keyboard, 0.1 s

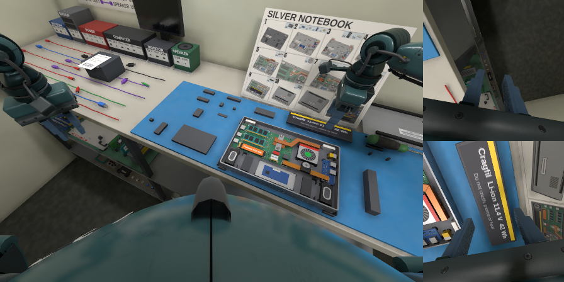R 369 369 387, 0 100 0, 47 0 88, 64. L -367 338 299, 1 100 0, -82 1 -57, 30. Base. Head 0 52. Camera 439, 0 78 62, 100 0 0

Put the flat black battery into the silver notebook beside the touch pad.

B 0 0 0.6
